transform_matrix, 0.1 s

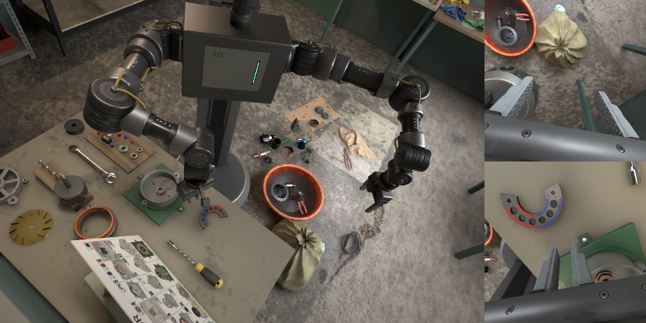R 495 -121 90, 0 -1 -100, 55 -83 0, 18. L 480 559 73, 0 -1 -100, 100 -10 0, 88. Base. Camera 930 -152 973, -55 20 -81, 8 98 18
right matrix: 0.835 0.551 -0.005 0.495 0.551 -0.835 -0.009 -0.121 -0.009 0.005 -1.000 0.090; gripper: 0.018
left matrix: 0.096 0.995 0.002 0.480 0.995 -0.096 -0.007 0.559 -0.007 0.002 -1.000 0.073; gripper: 0.088
base: 0.000 0.000 0.000

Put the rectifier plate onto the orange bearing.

right matrix: 0.858 0.514 0.001 0.520 0.514 -0.858 -0.002 -0.075 -0.001 0.002 -1.000 0.091
left matrix: 0.096 0.995 0.002 0.480 0.995 -0.096 -0.008 0.559 -0.008 0.003 -1.000 0.073
